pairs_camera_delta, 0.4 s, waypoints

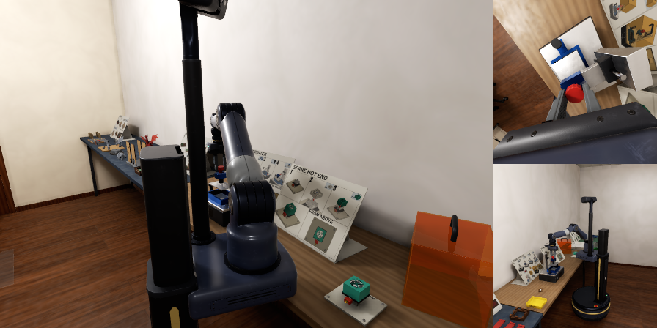R -125 14 1419, 1 96 27, 90 -13 41, 32. Base. Camera 649, -1 -96 -27

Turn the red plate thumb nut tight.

position x=+1 y=+0 z=+0 rotation rx=+0.0 ry=-0.1 rz=+0.0 grip=+15 | base forward=+0 left=+0 turn_left=+0.0
